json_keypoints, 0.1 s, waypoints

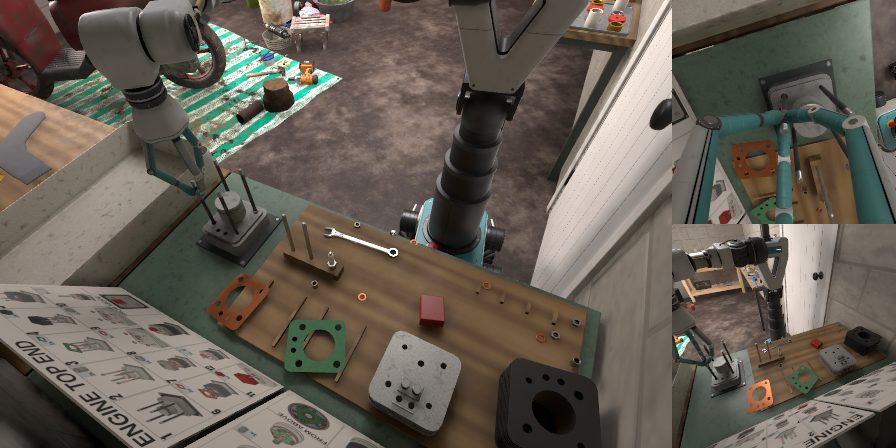R 464 -523 154, 0 0 -100, -56 83 0, 2, tips 0 -7 198, 7 4 198, -7 4 198. Base. Camera 846 -64 662, -57 -25 -78, -32 94 -7
{"arm": {"points": [463.3, -523.1, 274.2, 470.2, -532.1, 154.2, 457.6, -513.6, 154.1], "thumb": [0.0, -7.3, 198.5], "index": [6.7, 4.0, 198.2], "middle": [-6.7, 3.8, 198.3]}, "base": [0.0, 0.0, 0.000]}

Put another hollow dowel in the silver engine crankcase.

{"arm": {"points": [463.3, -524.1, 260.4, 468.7, -530.7, 140.3, 457.5, -514.2, 140.5], "thumb": [0.0, 2.6, 194.8], "index": [-6.1, -3.0, 193.0], "middle": [5.8, -3.4, 193.0]}, "base": [-0.1, -0.1, 0.000]}
